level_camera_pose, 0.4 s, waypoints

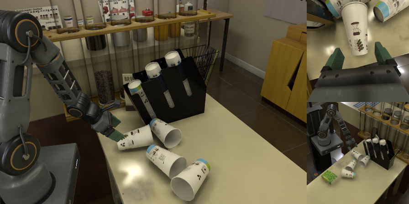R -167 614 762, 63 76 16, 24 0 -97, 83. Base. Camera 1567, -2 54 84, 100 3 0
R458654440563576516524500403083 B500500500

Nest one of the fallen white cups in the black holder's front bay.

R463670442562577514522500402080
